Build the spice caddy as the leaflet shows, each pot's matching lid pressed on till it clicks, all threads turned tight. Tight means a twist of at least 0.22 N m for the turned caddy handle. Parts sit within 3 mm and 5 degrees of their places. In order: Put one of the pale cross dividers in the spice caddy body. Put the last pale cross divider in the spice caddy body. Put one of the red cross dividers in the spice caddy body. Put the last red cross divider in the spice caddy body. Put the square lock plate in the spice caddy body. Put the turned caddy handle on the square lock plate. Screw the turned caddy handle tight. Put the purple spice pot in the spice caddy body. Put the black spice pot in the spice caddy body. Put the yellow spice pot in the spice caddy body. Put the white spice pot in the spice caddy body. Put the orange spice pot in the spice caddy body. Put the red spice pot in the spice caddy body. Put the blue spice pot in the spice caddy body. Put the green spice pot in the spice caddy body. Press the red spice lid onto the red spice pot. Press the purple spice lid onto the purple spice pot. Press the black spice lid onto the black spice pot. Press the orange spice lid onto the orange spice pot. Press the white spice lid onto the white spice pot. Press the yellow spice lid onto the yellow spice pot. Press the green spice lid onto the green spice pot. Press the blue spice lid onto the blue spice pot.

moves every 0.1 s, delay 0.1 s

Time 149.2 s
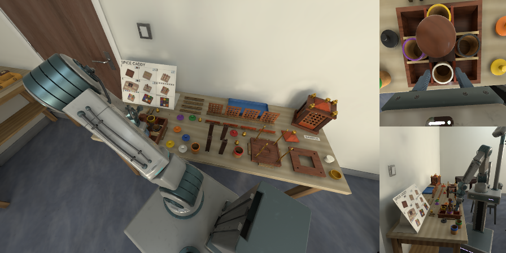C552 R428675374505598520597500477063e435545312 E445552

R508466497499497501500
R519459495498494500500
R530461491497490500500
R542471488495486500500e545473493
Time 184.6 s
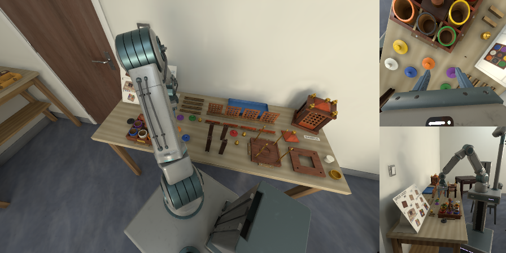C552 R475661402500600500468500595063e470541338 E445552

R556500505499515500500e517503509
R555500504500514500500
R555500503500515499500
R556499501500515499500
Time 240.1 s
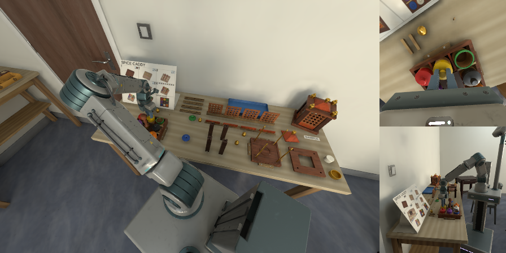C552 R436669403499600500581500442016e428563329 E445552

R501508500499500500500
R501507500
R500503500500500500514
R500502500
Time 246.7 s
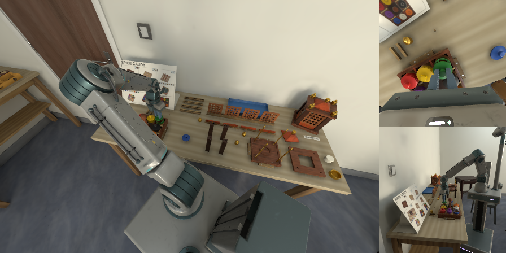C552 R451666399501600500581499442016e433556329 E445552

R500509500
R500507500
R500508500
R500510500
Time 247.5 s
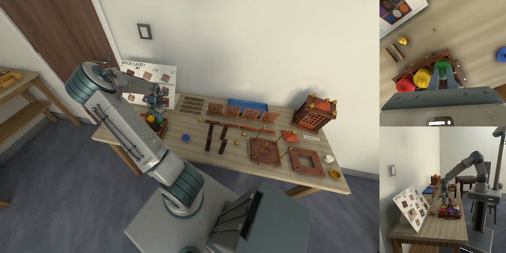C551 R451671400500600500581500442017e433559333 E445552

hold
hold
R500509500
R500503500
R500498499
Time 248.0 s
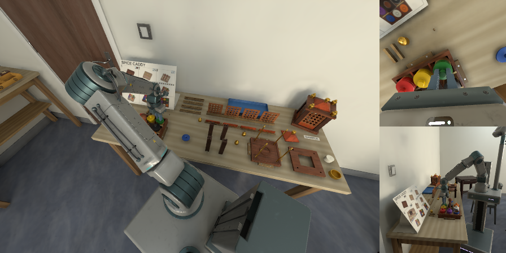C552 R451671400500600500581500442017e433559332 E445552

R500494499
R500494500
hold
hold
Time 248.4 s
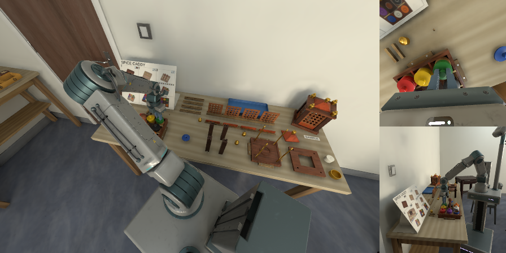C552 R451669399501600499581499442016e433558331 E445552

R500499500
hold
hold
hold
R500504500e496504501
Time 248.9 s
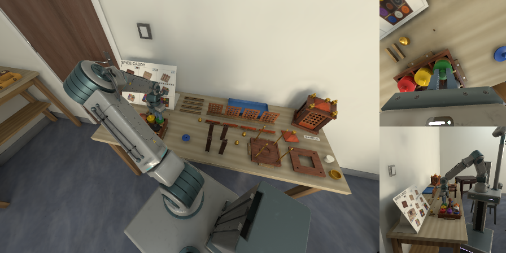C552 R451669399501600499581499442016e433558331 E445552

R500508500
hold
R500502501500500500514
hold
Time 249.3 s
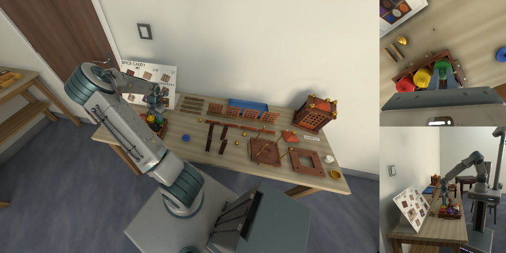C552 R451671399500600499581499442016e432560331 E445552

hold
hold
R500500500
R500495499
R501487499
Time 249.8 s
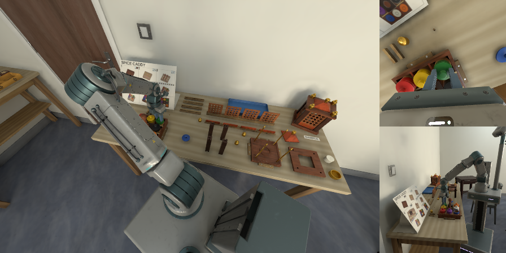C552 R451671399501600499581499442030e432560331 E445552

R505474497
R512465493
R523468486
R534477479
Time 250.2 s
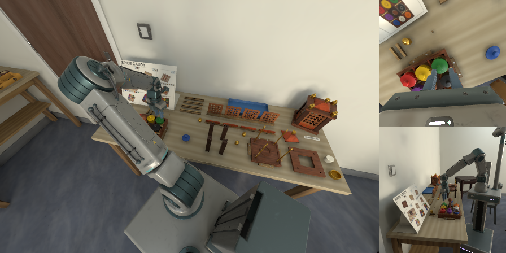C552 R454660397501600500581499442030e435554327 E445552

R542491475e519479490
R545503473500500500506e518484496
R545512472e518489502
R544515473e520490506
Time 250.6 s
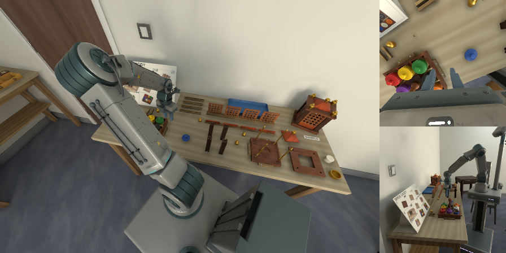C552 R471658387500600500581500442036e443545323 E445552

R543519473e520494511
R540523475e520497516
R534528479e518503522
R526530484
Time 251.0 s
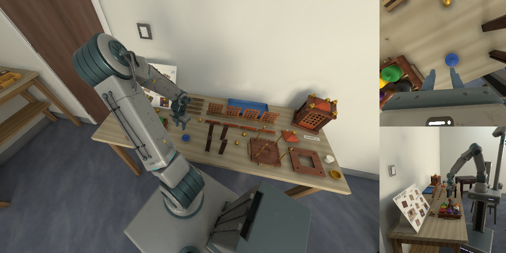C552 R488666376500600500581500442036e452542328 E445552

R515525491
R507518496
R501509499
R500503499
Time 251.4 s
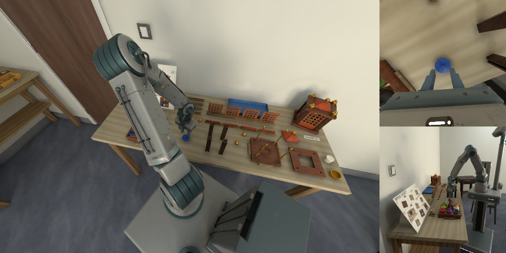C552 R494676372500600499581499442036e457545336 E445552

hold
hold
R500509500
R500518500
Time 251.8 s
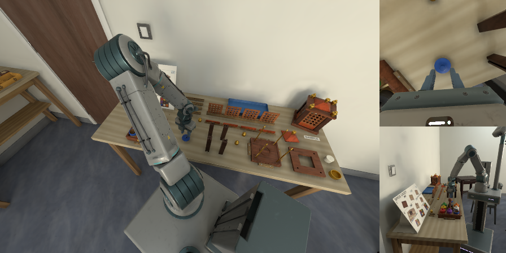C552 R494676372500600500581499442036e457545337 E445552

R501520500
R500514500501500500500
R500508500
R500503500500500500464
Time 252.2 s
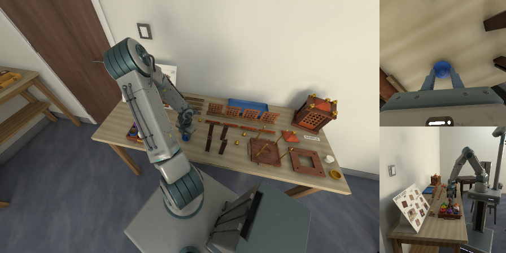C552 R494683372500600500581500442036e458549342 E445552

R500501501
R500501500
R500501500
hold
hold
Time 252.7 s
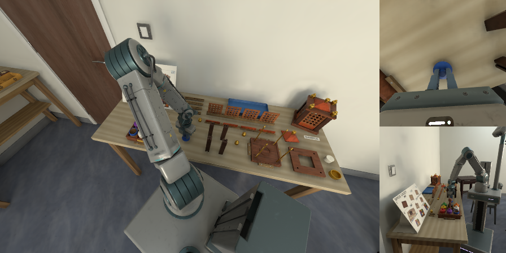C552 R494684372501600500581499442016e459550343 E445552

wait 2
R500494500
R498485499
R491472497
R481462494
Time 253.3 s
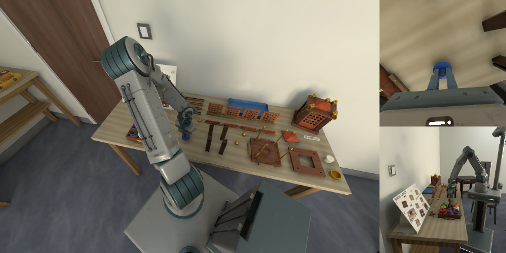C552 R493680372500600500581500442016e458548340 E445552

R469460492e480478451
R459464490e478482449
R451471491e479487452
R447476492e481491457
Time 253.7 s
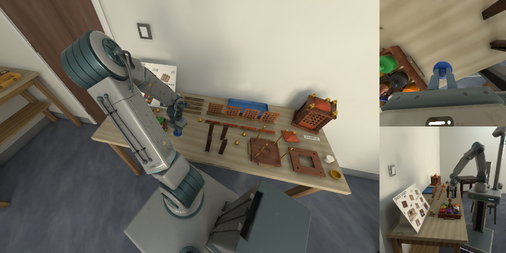C552 R482666369500600500581500442016e451539322 E445552

R445481495e482496463
R444485497e482501468
R443488500e480505474
R443490503e479509479
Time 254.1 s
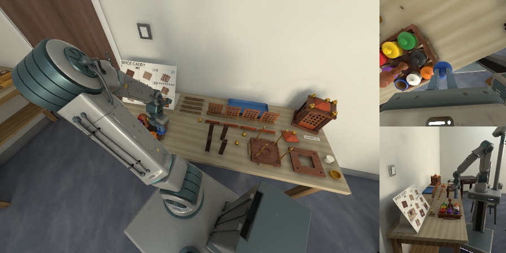C552 R460657367501600500581499442016e443537306 E445552

R443492507e478512486
R443494510e478515491
R443498513e476518497
R445504515e475522502
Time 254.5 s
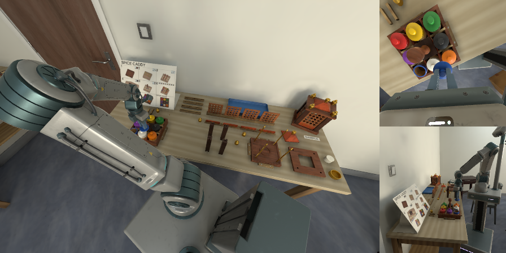C552 R436654370501600500581499442016e434542299 E445552

R451513516e475526508
R460521515
R476523510
R490519504
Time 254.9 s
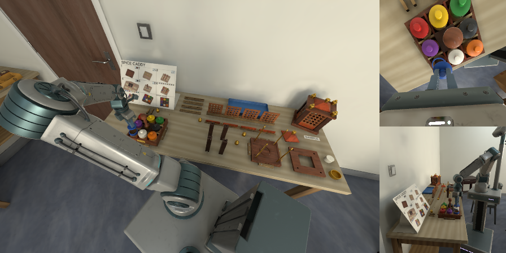C552 R414659376501600500581499442016e424552302 E445552

R499510501
hold
hold
hold
R500508500
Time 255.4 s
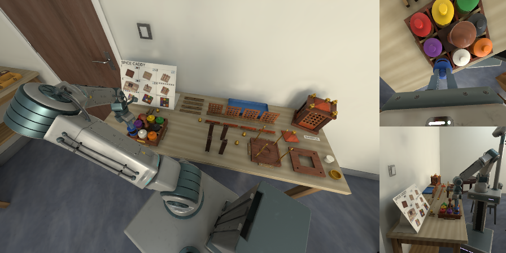C552 R413663377501600500581500442016e422556304 E445552

R499515500
R499517500
R500513501
R501509500
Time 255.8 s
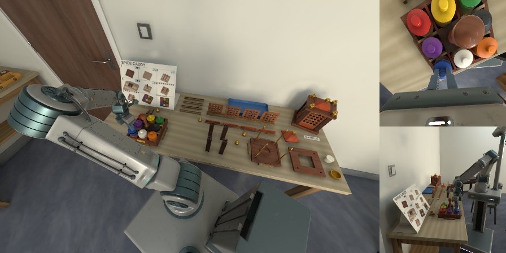C552 R413668377501600500581499442016e420558305 E445552

R500507500
R500508500
R500511500
R500515500
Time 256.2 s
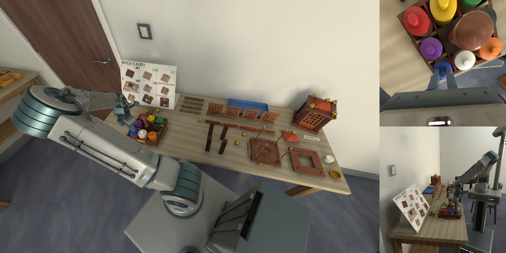C552 R413670377500600500581500442016e419559307 E445552

R500517500
hold
hold
hold
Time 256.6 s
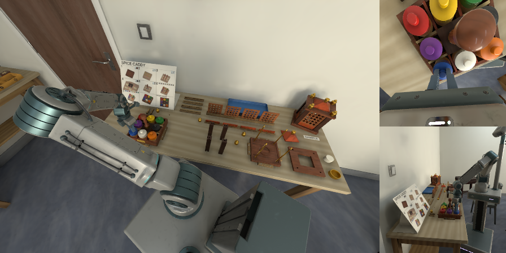C551 R412671378500600500581500442017e419560308 E445552

hold
R500509500
R500503500
R500498499
R500494500
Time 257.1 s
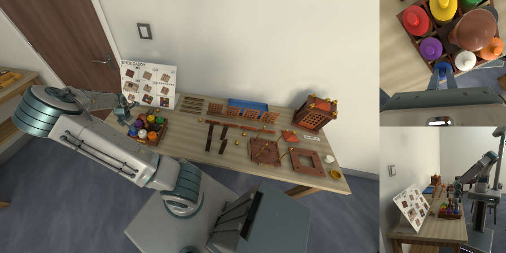C552 R413671377500600500581500442016e419559307 E445552

R500494500
hold
R500499500
hold
hold
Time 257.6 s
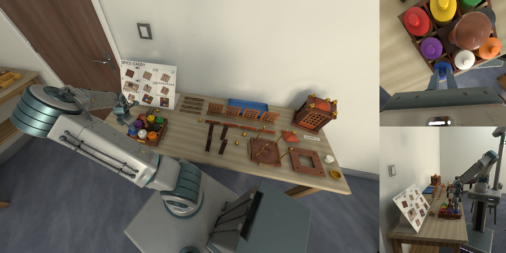C552 R413670377501600500581499442016e420558306 E445552

hold
hold
R501504500e497504501
R501508500499500501500e497505503
R501507500
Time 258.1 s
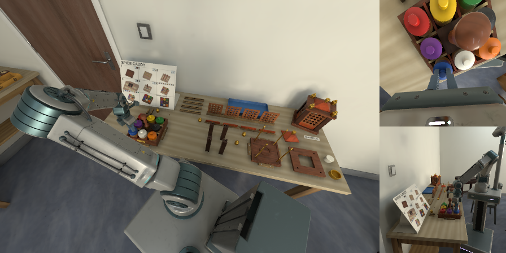C552 R413671377501600500581499442016e420559306 E445552

R501502501500500500514
hold
R500502500
hold
